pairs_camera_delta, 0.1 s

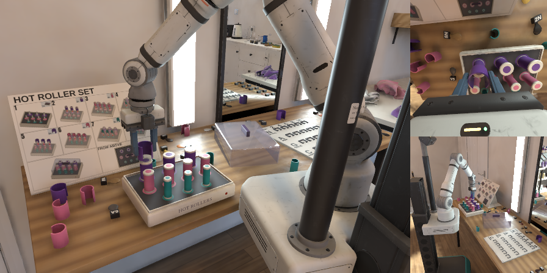R -174 35 846, -4 91 42, 84 -20 51, 44. Base. Camera 533, 3 -91 -41

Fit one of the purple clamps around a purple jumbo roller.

position x=+1 y=+11 z=+4 grip=-8 | base forward=+0 left=+0 turn_left=+0.0
